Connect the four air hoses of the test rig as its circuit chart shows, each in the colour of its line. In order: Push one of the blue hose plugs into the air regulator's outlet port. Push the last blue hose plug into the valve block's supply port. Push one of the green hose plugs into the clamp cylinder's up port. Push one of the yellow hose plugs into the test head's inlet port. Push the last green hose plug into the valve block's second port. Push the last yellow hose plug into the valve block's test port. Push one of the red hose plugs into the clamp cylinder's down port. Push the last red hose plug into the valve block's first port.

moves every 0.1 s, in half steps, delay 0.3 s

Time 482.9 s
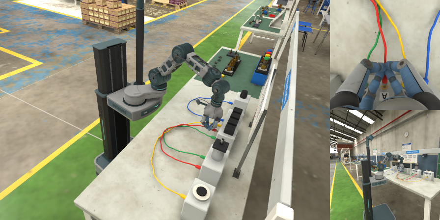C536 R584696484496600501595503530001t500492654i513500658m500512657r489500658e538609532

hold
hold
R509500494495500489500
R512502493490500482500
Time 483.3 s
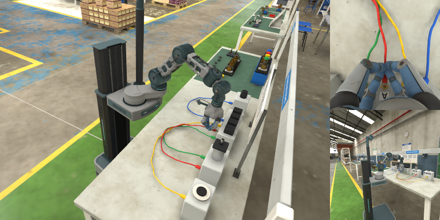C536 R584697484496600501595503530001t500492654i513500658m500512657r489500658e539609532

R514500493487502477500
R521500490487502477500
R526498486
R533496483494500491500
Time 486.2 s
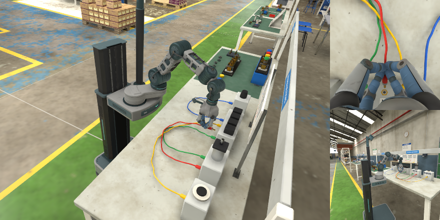C536 R578696487497600501595503530000t500493654i512500658m500512657r489500658e534606536

R514500493
R512500493
R509500494
R511500495
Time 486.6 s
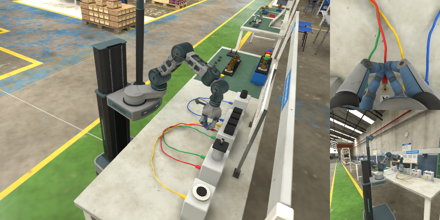C536 R582697485495600501596504528000t500493654i512500658m500512657r489500658e538608533

R511500495
R508500496
hold
R504498498
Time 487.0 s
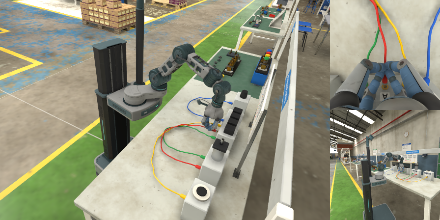C536 R585697484495600501596504528000t500493654i512500658m500512657r489500658e539609531

hold
hold
R505502496495500489500
R508502496489500481500
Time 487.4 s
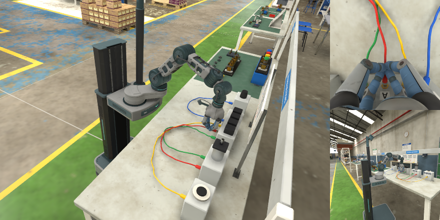C536 R585697484495600502596504528000t500493654i512500658m500512657r489500658e539610531

R508500496487498477500
R511500495488498478500
R514500493
R518498490
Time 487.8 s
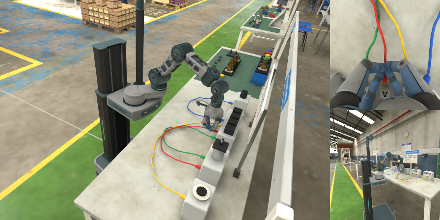C536 R586697483505600496596496529000t500493654i512500658m500512657r489500658e535607534

R523498487
R526498486e509514497
Re507510497
R518498490
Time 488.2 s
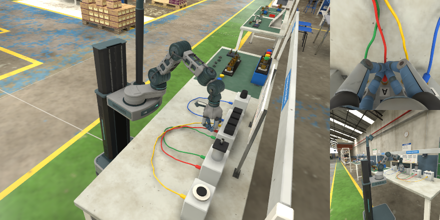C536 R587698482510599494595492529000t500493654i512500658m500512657r489500658e535607534

R519498489
hold
R518498490
R511498495
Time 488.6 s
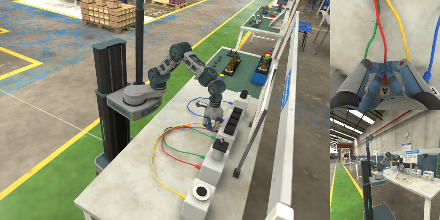C536 R588698482509599494596493529000t500493654i512500658m500512657r489500658e535608534

R503498499
R496500502
R492500504
R493500503
R496500502498500499500
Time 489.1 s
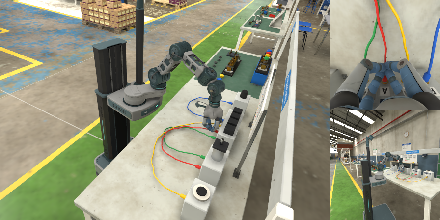C536 R587698482510599494595492529000t500493654i512500658m500512657r489500658e534607535

hold
hold
hold
R497498501t500532473i447500442m500449444r552500442
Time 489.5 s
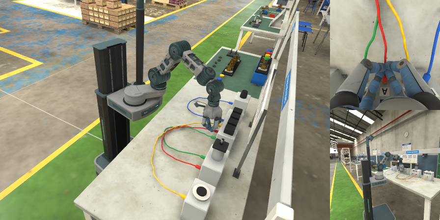C536 R587698483512599492595491529000t500493654i512500658m500512657r489500658e533607536

Rt500522483i457500460m500459462r542500460
Rt500500497i486500487m500486488r513500487
Rt500483503i511500498m500511499r488500498
Rt500480505i515500500m500515501r484500500
Rt500477507i517500502m500517502r482500501
Rt500490503i510500502m500510502r490500502
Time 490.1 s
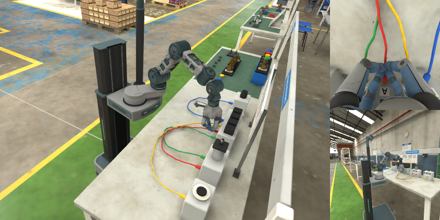C536 R587698483511599492595491529002t500492652i513500656m500513656r488500656e533607536

Rt500499500i502500501m500502501r497500501
Rr501500500
Rt500503499m500498500r502500500
Ri499500500
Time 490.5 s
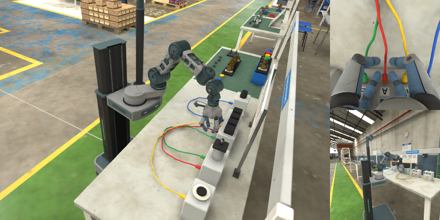C536 R586698483511599492595491529037t500472658i528500657m500528658r472500657e533606537

Rt500501500
hold
R497496501
R482478510
R462454521498500496500
R446428531490500479500
R436410535481500463500t500494500i506500500m500506500r494500500
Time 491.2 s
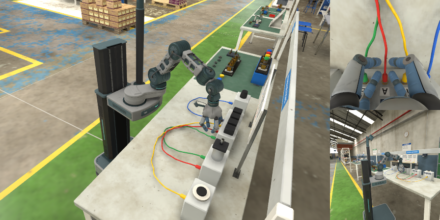C536 R586697483511599492595491529034t500474657i527500658m500527658r474500657e533606537

R427406538476500456500t500491500i508500500m500508500r492500500
R429414539476500456500
R443432532482500466500r496500500
R459452523490498479500t500499500
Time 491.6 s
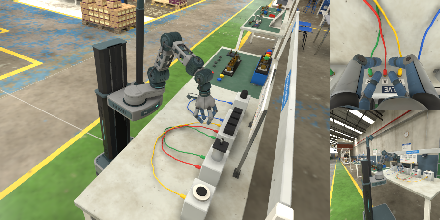C536 R576683488526595485593480530036t500473657i528500658m500528658r473500657e517598551

R477476509497500491500
R492492502499500497500
hold
hold
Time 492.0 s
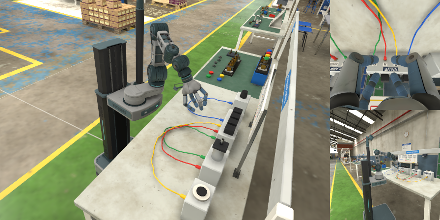C536 R564668495549583472585461535051t500465657i534500658m500534658r466500657e503595574

hold
hold
R499500497
hold
hold
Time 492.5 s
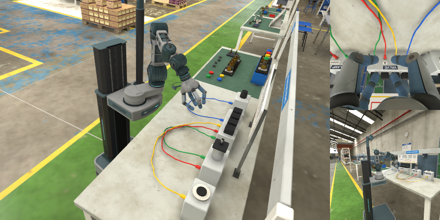C536 R563667495550582472585460535051t500465657i535500658m500535658r466500657e503595575

hold
hold
hold
hold
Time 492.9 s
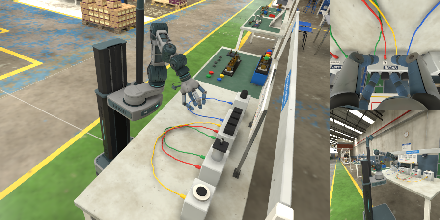C536 R563667495550582472585460535051t500465657i535500658m500535658r466500657e503595575

hold
hold
hold
hold
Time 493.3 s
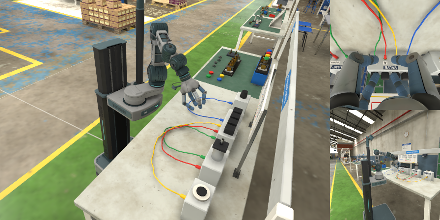C536 R563667495550582472585460535051t500465657i535500658m500535658r466500657e503595575

hold
hold
hold
hold
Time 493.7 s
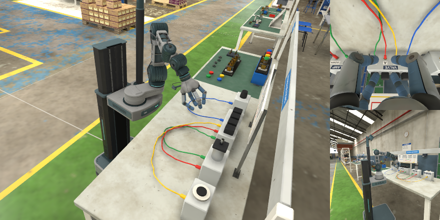C536 R563667495550582472585460535051t500465657i535500658m500535658r466500657e503595575

done
